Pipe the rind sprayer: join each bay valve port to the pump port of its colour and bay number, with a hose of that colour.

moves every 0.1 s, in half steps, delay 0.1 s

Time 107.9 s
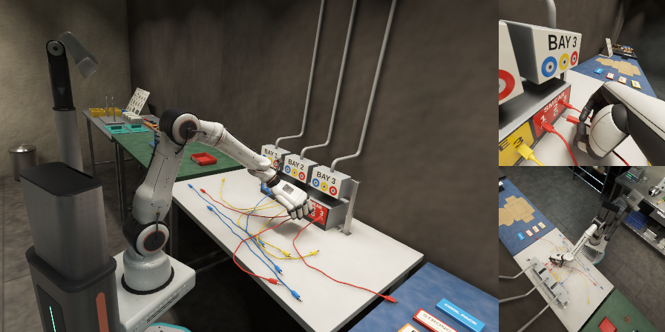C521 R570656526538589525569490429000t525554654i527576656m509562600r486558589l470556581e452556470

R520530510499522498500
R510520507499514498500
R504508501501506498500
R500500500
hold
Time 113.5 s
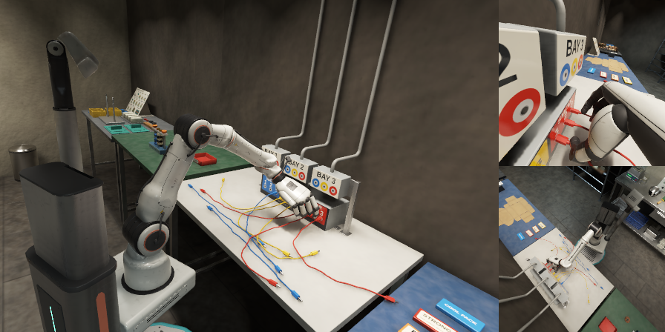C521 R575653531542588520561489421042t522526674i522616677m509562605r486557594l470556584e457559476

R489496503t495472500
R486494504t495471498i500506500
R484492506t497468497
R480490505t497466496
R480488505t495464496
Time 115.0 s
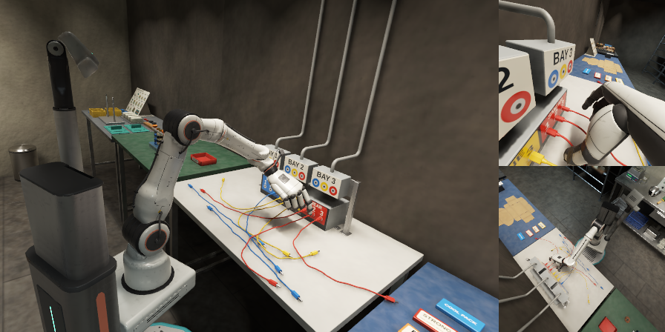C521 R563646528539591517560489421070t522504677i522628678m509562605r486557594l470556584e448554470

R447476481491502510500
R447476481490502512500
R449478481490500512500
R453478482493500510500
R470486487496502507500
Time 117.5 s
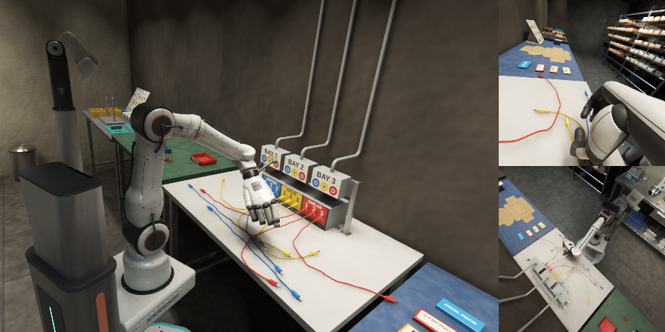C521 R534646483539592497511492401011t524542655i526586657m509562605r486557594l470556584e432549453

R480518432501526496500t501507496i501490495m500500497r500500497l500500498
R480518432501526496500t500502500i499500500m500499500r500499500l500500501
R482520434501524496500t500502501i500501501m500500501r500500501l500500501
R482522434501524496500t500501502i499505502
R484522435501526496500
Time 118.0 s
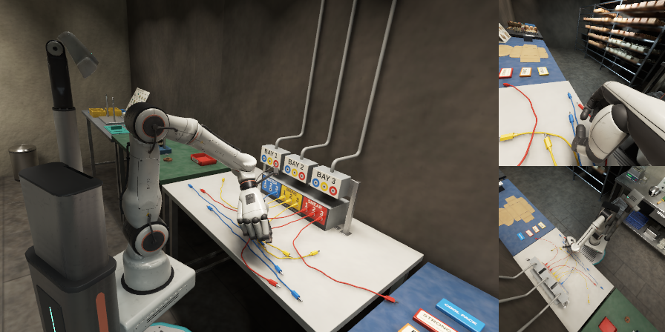C521 R529651464542590490488495401005t524547654i526583656m509562605r486557594l470556585e429549449

R484524435501526496500
R485526437501524496500
R487526444501522496500
R489528451501522496500
R494526465501518496500
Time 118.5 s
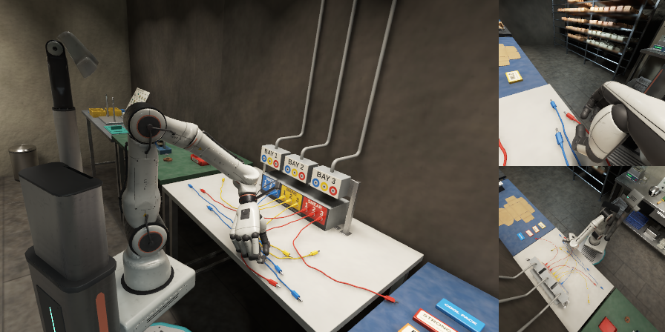C521 R525659447542589483466498406004t525548655i525585656m509562605r486557594l470556585e430549449

R497522474501516498500
R501518484501514498500
R502516492501510498500
hold
hold
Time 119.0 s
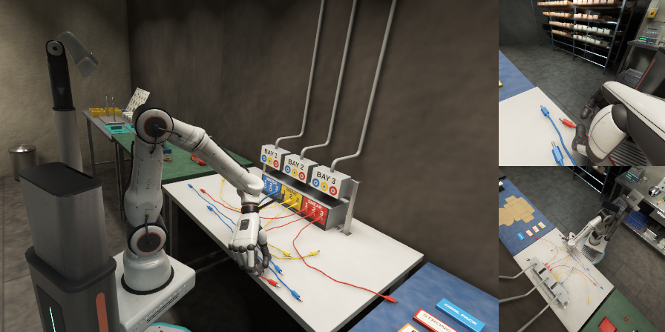C521 R525664442542588478454500411004t525548655i525585656m509562605r486557594l470556585e434549451

hold
R500500500
R502502499
R509518496
R518532495
R516534494
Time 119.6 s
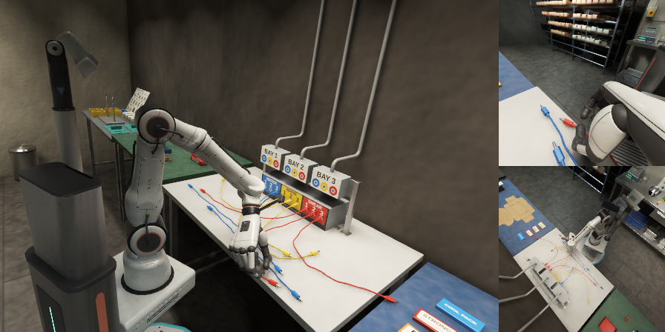C521 R526667441542588478454500411004t525548655i525585656m509562605r486557594l470556585e438550453

R507528496t500504500i500498501
R503522497t500506500i501496501
R501516498i501495500
R500510500i500495500
Rt499502501i500495500
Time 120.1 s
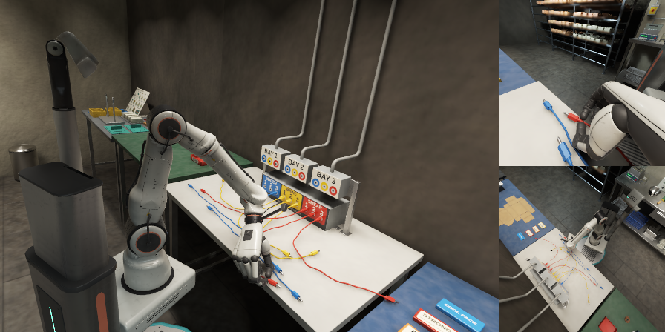C521 R528673441542588478454500411000t526554654i526580656m509562605r486557594l470556585e442550455

R499508498i500496501
Rt499502501i500501501
Rt499503500
R499506498
R499496498t498503500
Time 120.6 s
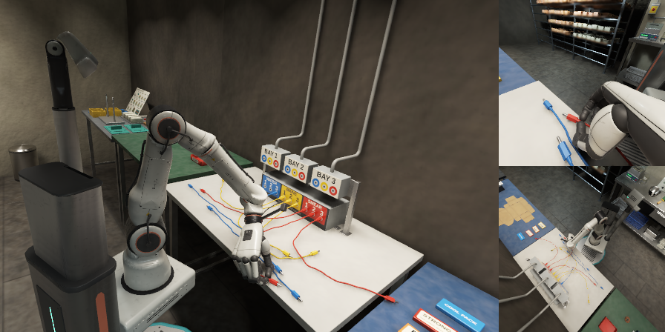C521 R528673441542588479454500411000t526555654i527578656m509562605r486557594l470556585e442550455

R499484498
R499468502t499504500
R502456507t500504500
R504454514t500504500i500499499
R507460519t500505500
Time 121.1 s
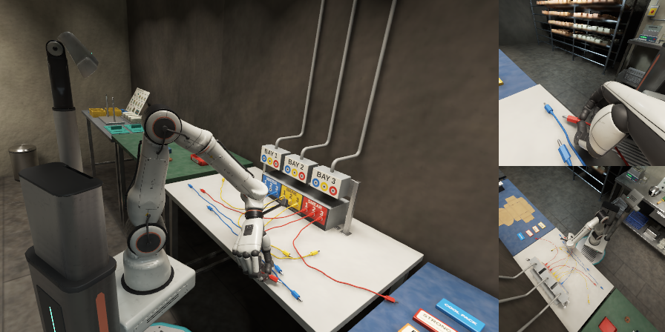C521 R528665442542588479454500411000t524558655i526581658m509562605r486557594l470556585e437550452

R504476514t500502498i500495498r500500499l500500499
Rt501503497i501493497m500500497r500500497l501500497
Rm500500496r500500496l501501496
Rm500500496r500500496
Rm500500497r500501497l500500498
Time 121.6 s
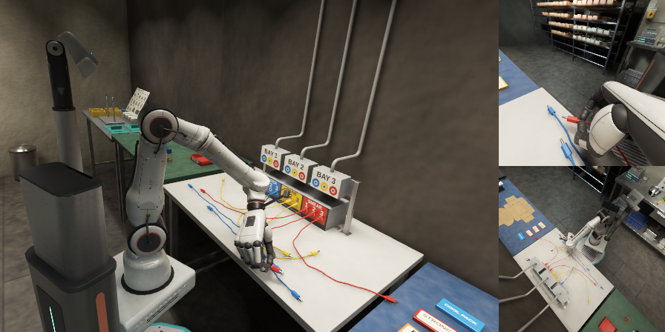C521 R529661444542588478454500411000t524558655i526579657m509562602r486557590l470556581e437550452

hold
R500500500m500500498l500500499
hold
R500500500
R500500500
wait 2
R505484518500494500500m500500501
R511466541498486499500l501500500
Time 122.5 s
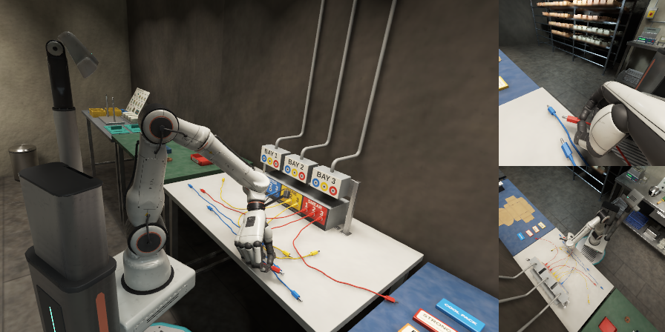C521 R530660446542588479456500410000t524558655i526579657m509562599r486558588l470556580e436550452

R515456563496478499500r500500501l501500501
R519456576497474497500m500500501
R524458588497474497500
R527460595497472497500
R525464599499470498500
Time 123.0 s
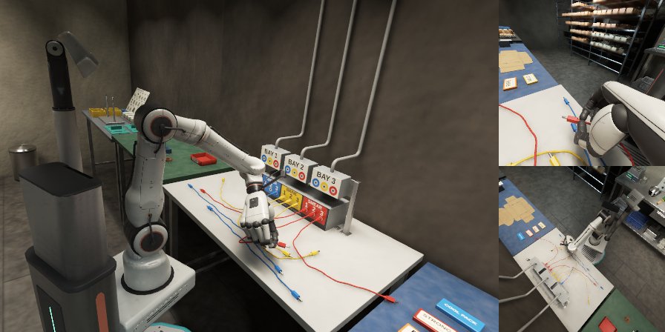C521 R536648468548587486478497403000t524558655i526579657m509562600r486558589l470556581e436550454

R526466597499470498500
R528466598499468496500
R528468598497468495500
R526468597497468497500
R526466597499468498500
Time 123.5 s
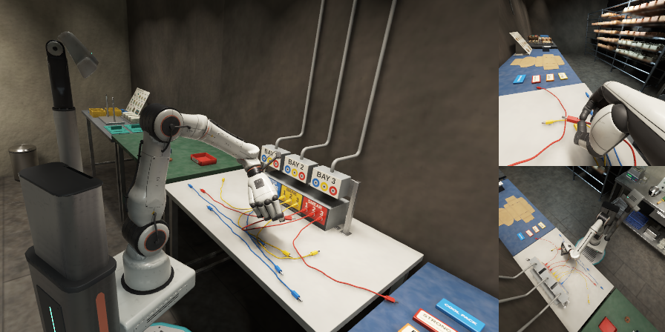C521 R543639495552585497506493400000t525558655i526579657m509562600r486558589l470556581e439551460

R528464598499468496500
R528464598499468496500
R526466597499468498500
R527466595499470498500
R528466598499470496500
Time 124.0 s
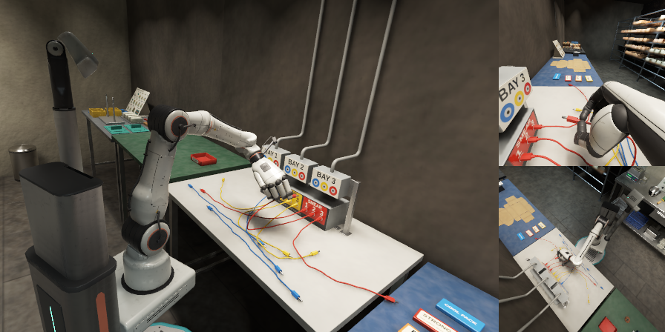C521 R551630523553584509533490406000t525558655i526579657m509562600r486558589l470556581e442553468

R528466598499470496500
R526472589499470496500
R524480576499472496500
R518490553499476498500
R513496529501482498500
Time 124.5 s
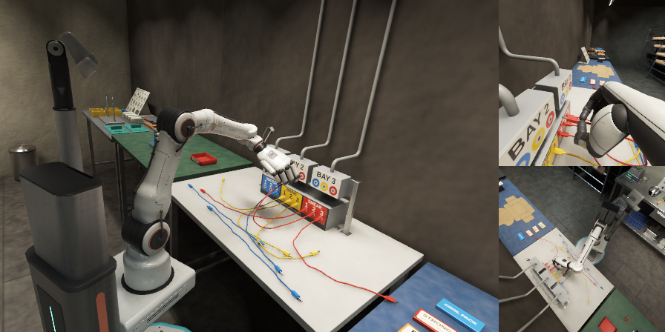C521 R557623546551584520555486417000t525558655i526579657m509562600r486558589l470556581e446555475

R507500510502488499500
hold
hold
R499498498501500498500
hold
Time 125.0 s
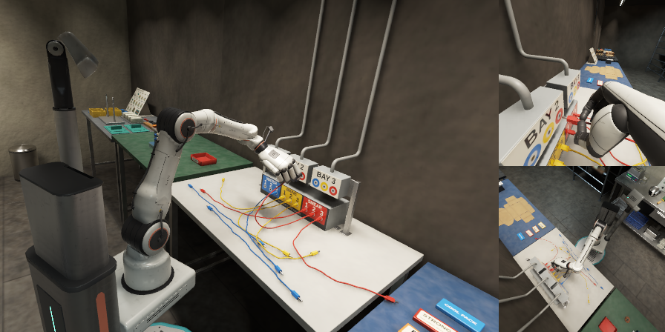C521 R558623548551583523559486420000t525558655i526579657m509562600r486558589l470556581e445555474

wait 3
R499498496
hold
R501496496
hold
hold
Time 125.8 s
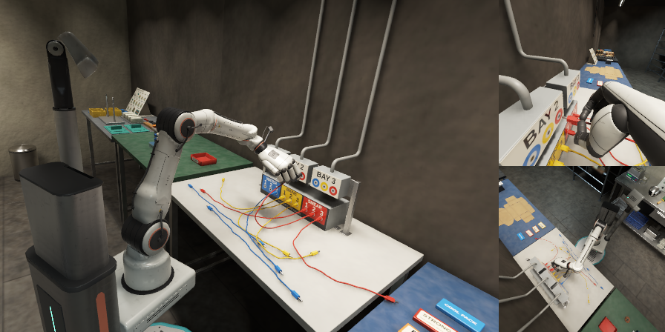C521 R558623547551583523559486420000t525558655i526579657m509562600r486558589l470556581e445555474

hold
R499498502
R501496504
R506496508
R510498507
R507500504
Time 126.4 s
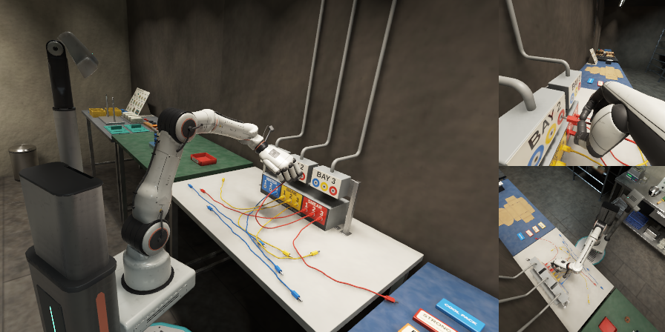C521 R559623549551583523559486420000t525558655i526579657m509562600r486558589l470556581e446556475

hold
R499496498
hold
hold
hold
R503500503
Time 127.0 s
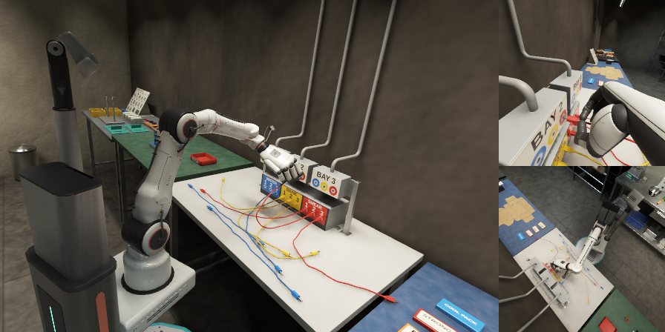C521 R560623549551583523559486420000t525558655i526579657m509562600r486558589l470556581e446556476

R508500507
R514498510
R519496514
R522498517
R522498519t502506498i501494498
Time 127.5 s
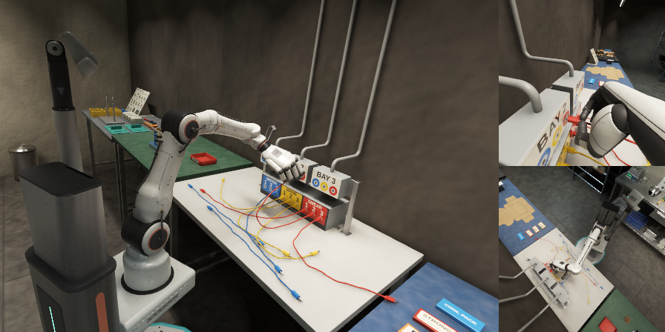C521 R562623551551583522558486420000t523558654i526579657m509562600r486558589l470556581e449557478

R520498518
R518500516t502507497i501493497m500500499r499500499l500500499
hold
Rt502508496i501491496
hold
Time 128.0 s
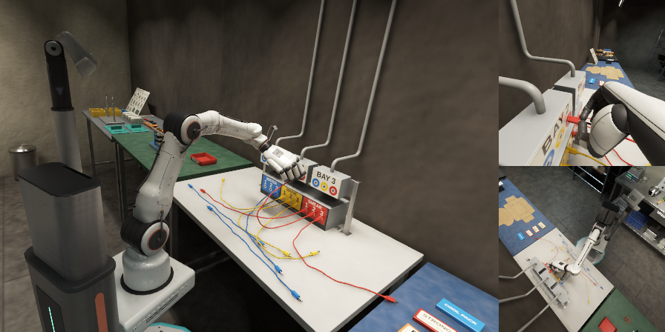C521 R563623552551583523558486419000t523558654i526579656m509562599r486558588l470556580e449558479

R512498510i501492497
R507498506t502501498i501497498m499500502r500500502l501500501
R503498503t502493500i500503500m499500503r500500503l500500502
R499498502t501490500i499506500m500500503r500500503l500500502
R492492500499496502500t501489501i499507501m500500503r500500503l500500502
R478484498499488502500t500494501i499506501m500500503r500500503l501500502
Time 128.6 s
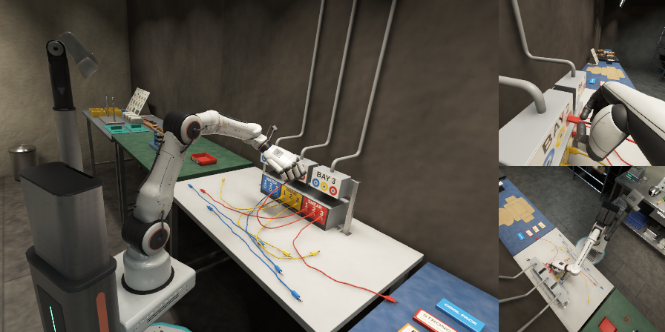C521 R563622552551583523559486421003t524549654i525585656m509562603r486558592l469556582e448557478

R454482501499480504500t500499500i500502500r500499502
R426486510499476504500i500499500l501499501
R411496520499474504500t500501500m500500501l500499501
R405508527499472504500
R404516528499472504500
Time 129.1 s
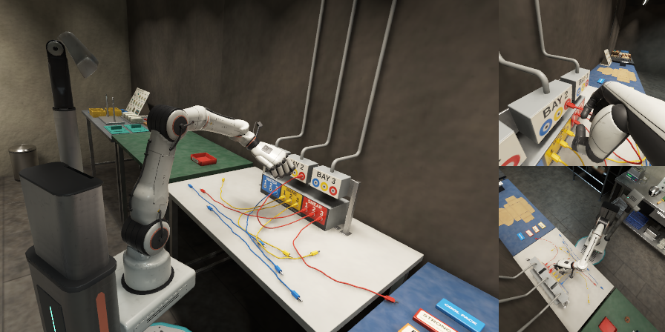C521 R543621557542584533576487436005t525548655i525586657m509562605r486557594l469555584e438552466

R404522530499474504500
R405526533498472506500
R407530533498470506500
R409530534500470506500
R409532534500470506500
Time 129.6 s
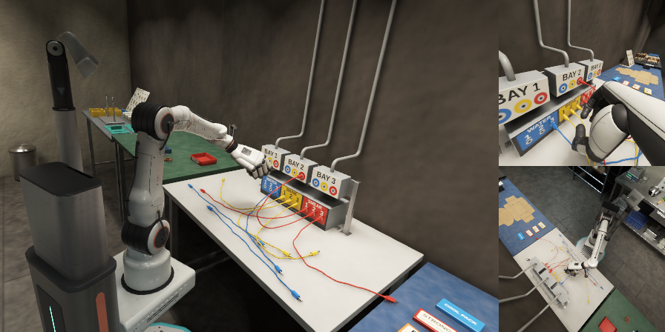C521 R516629567530586541590488458005t525548655i525586657m509562605r486557594l469555585e431550458

R411534535498470506500
R413534535498470506500
R412534537500468506500
R410534536500466506500
R410534536498468506500
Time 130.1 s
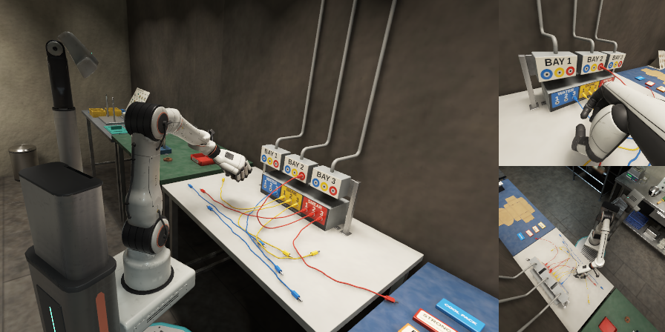C521 R491638577515587546599491485005t525548655i525586657m509562605r486557594l469555585e428549454

R410532536498468506500
R412532539500468506500
R410532538500468506500
R410530536498470506500
R412532537498470506500
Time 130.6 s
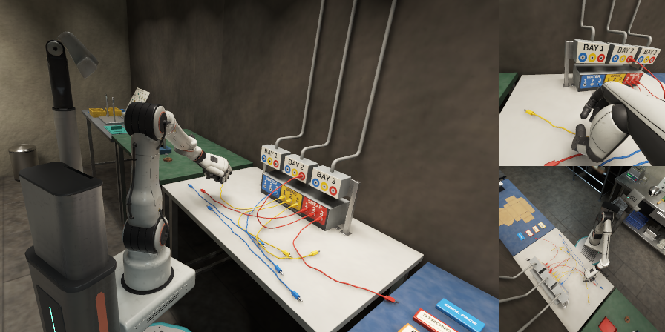C521 R466647588498588547599494514005t525548655i525586657m509562605r486557594l469555585e428549457

R414536538498470506500
R412538537500470506500
R419540535500470506500
R432542532500472506500
R451542525498476506500
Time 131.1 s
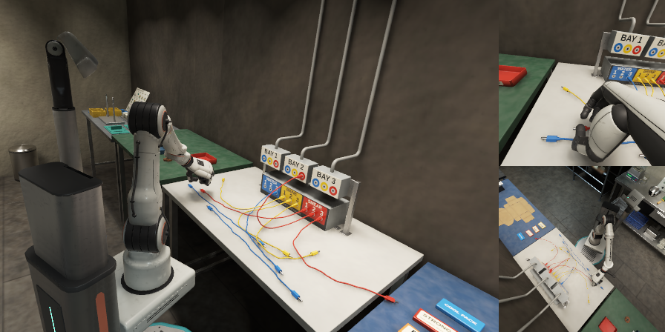C521 R442658598483589543592498540005t525548655i525586657m509562605r486557594l469555585e427551465

R470538516499480504500
R485526510501486502500
R497512503501492502500
hold
hold
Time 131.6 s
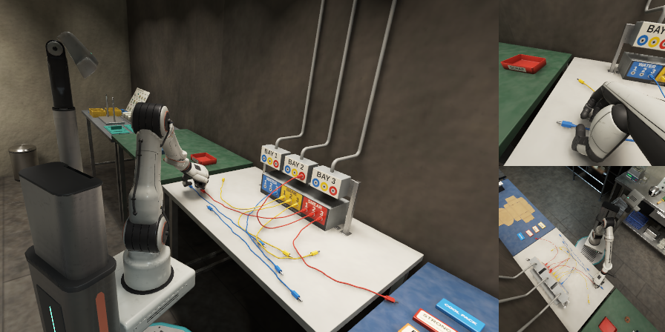C521 R438664600477589540587500550005t525548655i525586657m509562605r486557594l469555585e427552469

hold
hold
hold
R502498501
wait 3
R496514507
R492528514
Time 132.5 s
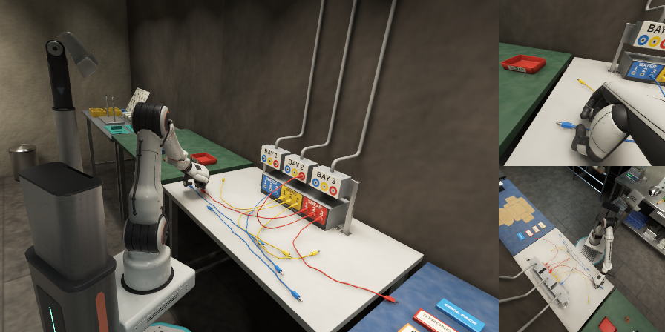C521 R438664601477588540587500550005t525548655i525586657m509562605r486557594l469555585e427552471

R490534512
R494526507t500502500i500497500
R498520501t500504500i501495500
R501516498t500504500i501495500
R501518498t500504500i501495500
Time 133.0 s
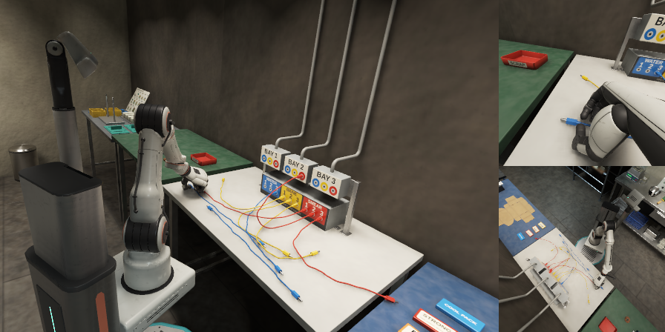C521 R436671604478589540587499550000t525551655i526582657m509562605r486556593l469555585e426553476

R499516498t500503500i500495500
Rt500503500i500495500
Rt500504500i500495500
Rt500504500
R501512498t500500499i500499499
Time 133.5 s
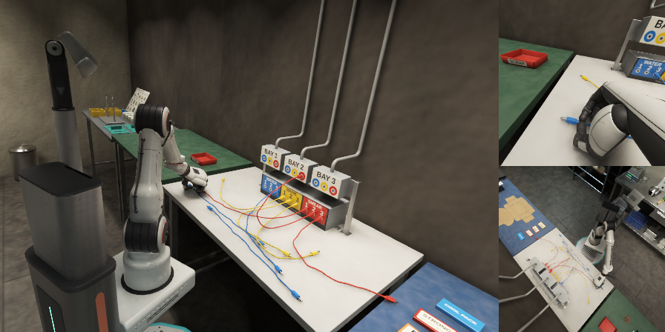C521 R436671604479590539587498550000t525555655i526576658m509562606r485556593l469555585e426554476

R501502498t500504497i501494497m500500498r500501499l501500499
R500490500m500500496r500501497l501501497
R498472501m500500496r500501496
R496456505t500506498m500500496r500501496l500501497
R491452510i501494497m500500495r500500496l500501497
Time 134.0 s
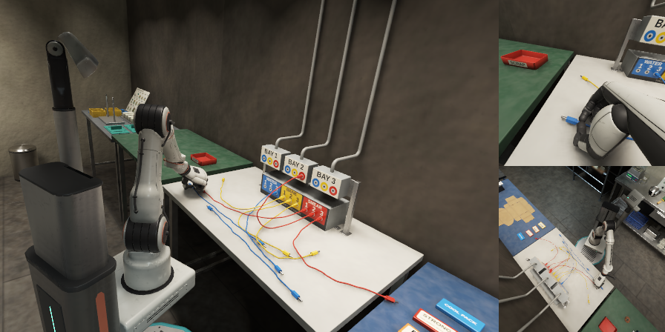C521 R435667604477589540587500550000t524555655i526575657m509562601r486557590l470556582e426553473

R488458513r500501496l501501497
R491474508t501506497m500500496r500501496l501501497
Rt501508496i501493496m500500496r500501496l501501497
Rt501506497i501494497m500500496r500501496l500501497
Rm500500496r500501496l500501497
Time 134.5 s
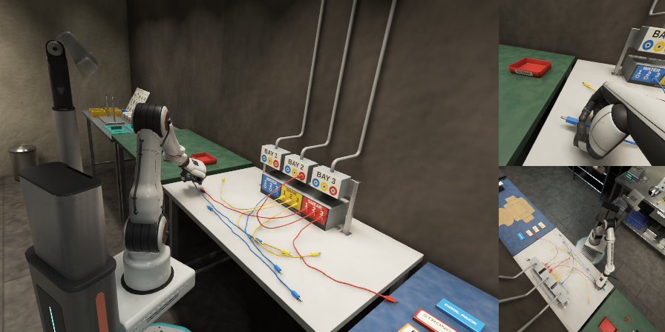C521 R433661606477589540587500550000t524555655i526575657m509562594r486558584l470558576e426552472

R501494498t501508496i501493496m500501497l500501497
R501472498502500501500t501511494i502490494r499502498
R499446498504502499500
R497422497505506497500t501512494i502489493l501499500
R493408496505506497500t502512494
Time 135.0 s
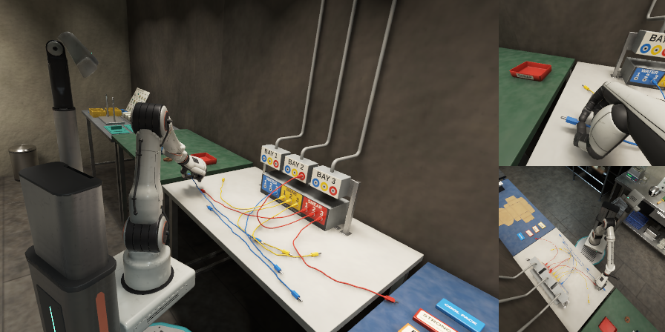C521 R433653606477588542587499549000t524555655i526575657m509563591r485560580l469560573e426551467

R489396495507506498500t502513494i503488493r500500501
R485392494507506498500t502514493i503487492m500500501l501500501
R483392493506506500500m500500502r500500501
R484392491504506499500t502513494i500488493r500500502l501499502
R486392490505506497500t502513494i499488493m500500502
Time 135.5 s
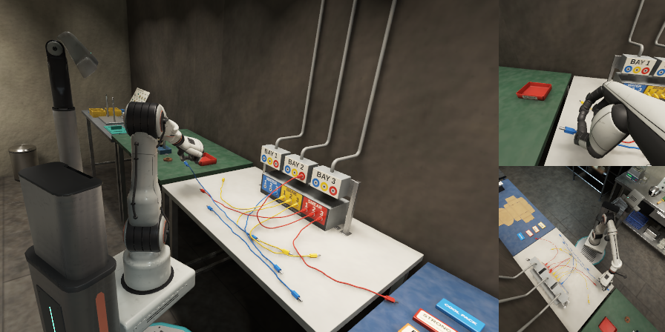C521 R430625605482585549590495543000t524558654i530572656m509563592r486560582l469559574e426549455

R488392492507506498500t503513493i501487492r500499501
R492390493509508498500i503487492
R495392494507508498500t504514493
R499392496507508496500t504515492i503486491
R504390495509508496500t503513493i503488492m500500498r500501498l500501498
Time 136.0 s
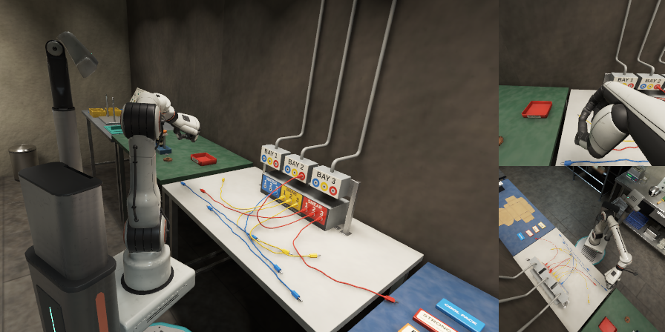C521 R428595604488582555593490536000t523558654i527573656m510563593r486559583l470558575e426549451

R507394496509508498500t503508496i502492495m500500496r500501496l500501497
R513392500509508498500t502503498i501497498l500501497
R518396501509510496500t501499500i500501500m500501496r500501497l500501497
R522394502511510497500t501499500i500501500m500501500r500501500l500500501
R525396501511510497500i500501499m500500504r500500503l501499503
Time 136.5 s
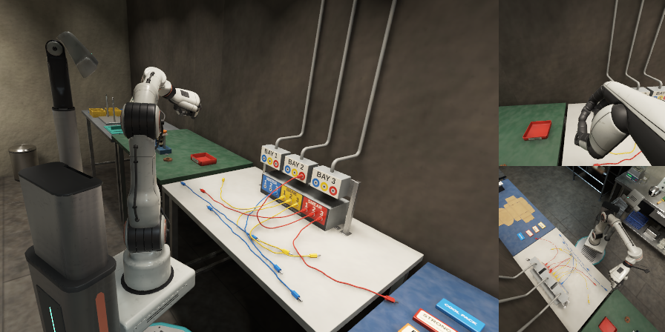C521 R431566603495578563595485526000t523557654i527574657m510564588r486560579l469559571e426549453

R529398502512512495500t501500499m499499506r500499505l501499504
R531398501514512496500m499499505l501499503
R530398498514512496500t502509495i502491495m500499504r500499503l501499503
R531398492514512496500t503518490i504483489m500500501r499500501l501499501
R528404489514512496500t503517490m500501496r499501497l500501497
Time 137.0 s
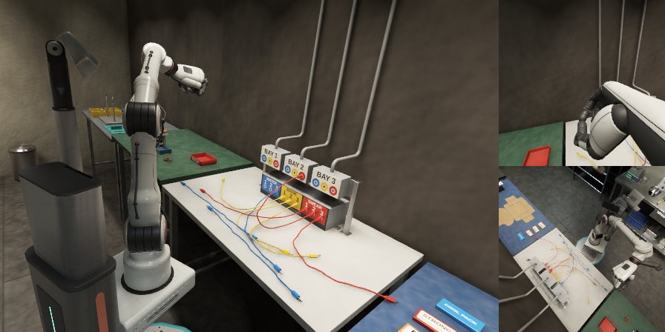C521 R439537604505570571597479514000t524558652i528573655m509562596r486559585l470557577e424550461

R523414484512512495500t502511494i502489493m500500496l501501497
R516434480509512496500t502506497i502494497m500500496r500501496l500501497
R513486470504516499500t501501499i501499499m500501496r500501496l500501497
R514538460499520502500t500497501i500503501m500501496
R514570450494524505500t500496501i499504501m500501498r500501498l500501499
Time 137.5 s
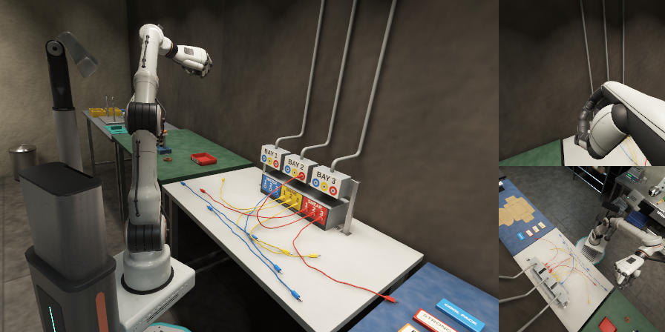C521 R444524598515566574597477500000t524557652i528574655m509564589r486561579l469559572e423550463

R517582440492526506500m500499503r500500502l501499502
R521588435490528507500t502508497i502492496m500499506r500499505l501498504
R525590434490528507500t503519490i504482489
R529590437490526507500t500498502i499502502m500499514r500497513l501497511
R532590439490526507500t500497503i500504503
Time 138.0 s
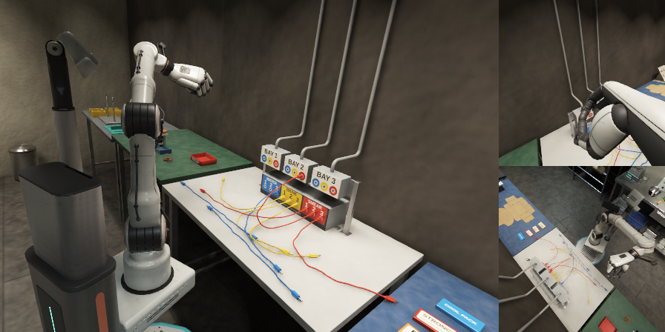C521 R450546582528571565596482478000t524558651i527573654m509563594r486559584l469557576e426549451

R538588440490526507500t500497503i500504503
R544588442490526505500t500500501i500502501
R551588446490526505500t500503497i500497497m500500499r500500499l501501499
R555586454490524507500t502513492i502487491m500500496r500500496l501501497
R560586459490524507500t504521487i504480486m500499495r500500496l501501496
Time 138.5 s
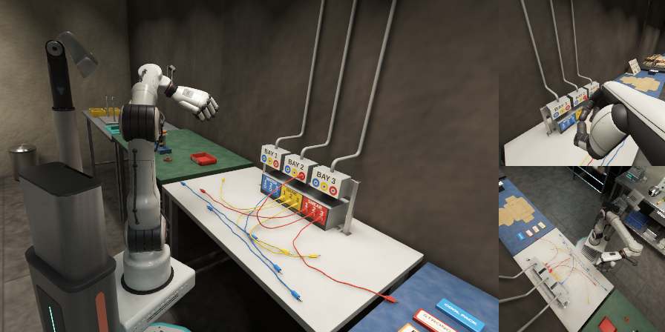C521 R462570567537576553590486458000t524557653i527576655m509562605r486557593l470556584e428549444

R564586465490524505500t503518490i503484489m500500495r500500496l501501496
R568584474490524505500t502512493i502489492m500500495r500500496l501501496
R571586483492522506500t502507496i502493496m500500496r500500496l501501497
R574586495492520506500t501502498i501498498m500500496r500501496l500500497
R574584503493520504500t500497500i499502500m500500496r500501496l500500497
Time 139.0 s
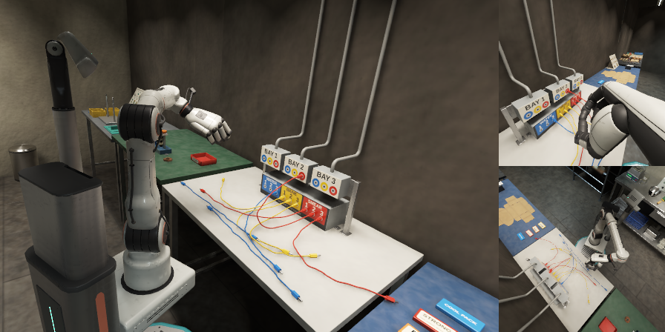C521 R480593560542582540580488442000t524559651i529574654m509562596r486557586l471557578e427549448

R571584512493520504500t499493502i498506502m500500496r499501496l500501497
R569584522494518505500m500500496r499501496l500501497
R566584532495516503500t500501500i500499500m500501499r499502499l500501500
R562584539495516503500t503514494i503487493m500501502r500501501l500500502
R557584548497514503500t504523488i504479487m500501502r500501501l500500501
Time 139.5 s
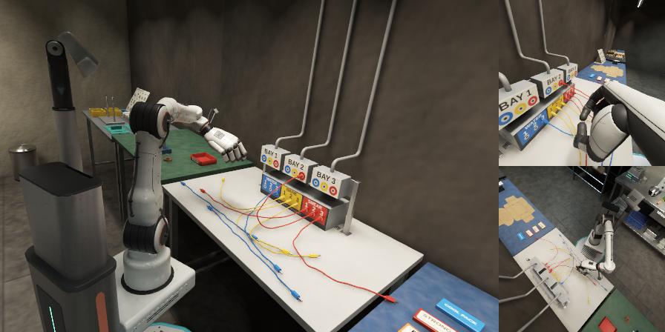C521 R499616565544586528570487430000t524555652i527577655m509562592r486559582l469558574e430552470

R553584555497512503500t503519490i503482489m500501499r500501499l500500499
R548580556498510501500t503513493i502487492m500501496r500501496l500501497
R545582559498508501500t503508495i503491495l500501497
R541584560499508502500t500492504i499507504m499498513r500497511l501497510
R538584557499508502500t500494504i500506504m499498516r500497514l501496512
